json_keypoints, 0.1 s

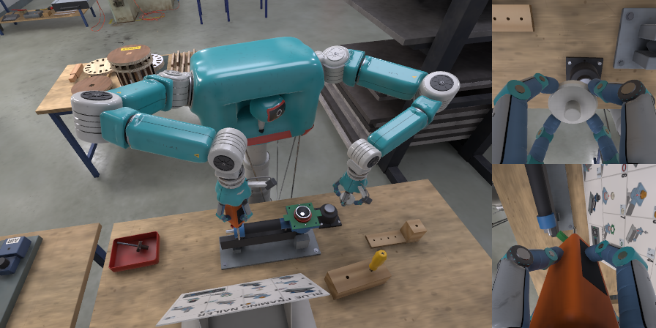R 443 -167 386, 0 -1 -100, 52 -86 1, 35, tips 0 -24 122, 24 0 122, 0 25 122, -24 0 122. L 369 231 194, 0 1 -100, 63 -77 -1, 46, tips 0 29 123, 30 0 123, 0 -31 122, -29 0 123. Base. Camera 822 -202 962, -67 13 -73, 23 97 -5
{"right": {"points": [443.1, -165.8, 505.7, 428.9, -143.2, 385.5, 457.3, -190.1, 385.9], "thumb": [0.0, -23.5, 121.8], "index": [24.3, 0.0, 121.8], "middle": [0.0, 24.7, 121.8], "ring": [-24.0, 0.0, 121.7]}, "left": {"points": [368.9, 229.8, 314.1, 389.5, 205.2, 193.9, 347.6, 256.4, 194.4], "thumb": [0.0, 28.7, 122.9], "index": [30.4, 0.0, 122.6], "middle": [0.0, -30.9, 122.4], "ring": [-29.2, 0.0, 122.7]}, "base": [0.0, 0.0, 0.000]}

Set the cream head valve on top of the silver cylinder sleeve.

{"right": {"points": [443.0, -166.0, 506.6, 432.7, -149.7, 386.5, 453.3, -183.9, 386.7], "thumb": [0.0, 8.4, 100.8], "index": [-18.7, -4.0, 87.8], "middle": [1.0, -16.3, 89.8], "ring": [18.0, -4.0, 88.7]}, "left": {"points": [373.2, 183.3, 336.7, 389.2, 164.6, 216.5, 356.6, 204.6, 217.0], "thumb": [0.0, 17.6, 118.9], "index": [14.4, 0.0, 117.3], "middle": [0.0, -15.2, 117.2], "ring": [-13.5, 0.0, 116.7]}}
